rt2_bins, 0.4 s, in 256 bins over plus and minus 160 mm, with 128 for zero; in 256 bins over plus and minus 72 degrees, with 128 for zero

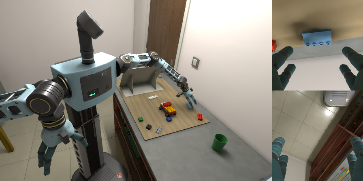R 350 -320 1253, 0 0 -100, 0 100 0, 112, tips 19 -66 131, 19 66 131, -19 66 131, -19 -66 131. L 416 725 946, 39 39 -83, -71 71 0, 85, tips 19 51 131, 19 -51 131, -19 -51 131, -19 51 131. Base. Camera 717 -421 1702, -53 66 -53, 76 64 4

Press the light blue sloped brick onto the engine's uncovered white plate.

0 128 128 128 128 128 128 0 128 128 128 128 128 128 128 128 128 128 128 128 131 130 125 129 127 133 60 128 128 128 128 128 128 128 128 128 128 128 128 128 128 128
